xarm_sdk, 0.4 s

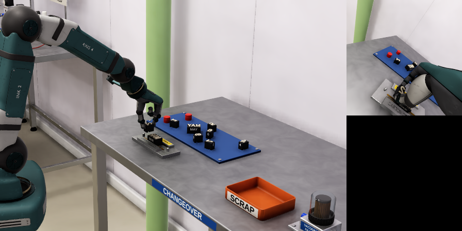R 495 260 71, -3 10 -99, 94 35 1, 13, tips 16 27 125, 16 65 126, 7 45 63. Camera 161 -1451 736, 22 91 -34, 97 -23 2
arm.set_servo_cartesian([495.1, 259.9, 71.2, 179.4, -6.1, 110.6])
arm.set_gripper_position(114)
arm.move_thumb(16.0, 27.0, 124.5)
arm.move_index(15.6, 64.6, 125.9)
arm.move_middle(6.9, 45.1, 62.9)

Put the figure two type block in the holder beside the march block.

arm.set_servo_cartesian([494.2, 259.8, 62.2, 179.1, -5.3, 111.9])
arm.set_gripper_position(0)
arm.move_thumb(16.5, 40.5, 121.3)
arm.move_index(17.5, 50.5, 121.9)
arm.move_middle(6.9, 45.3, 63.0)
